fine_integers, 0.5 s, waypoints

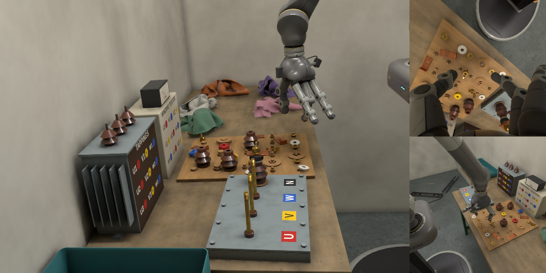R 443 -23 153, -1 -1 -100, -54 84 0, 75, tips 0 -58 176, 30 123 159, 0 40 178, -30 123 159. Camera 546 1253 573, 14 -93 -35, -99 -11 -10
44259,-2341,15273,8871,-30053,70,7513,0,-5806,17635,3034,12254,15900,0,4037,17815,-3034,12253,15900

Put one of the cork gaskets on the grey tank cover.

44445,503,9135,10629,-29550,-35,4780,0,-3760,17638,3034,12439,15689,0,3186,17818,-3034,12438,15689
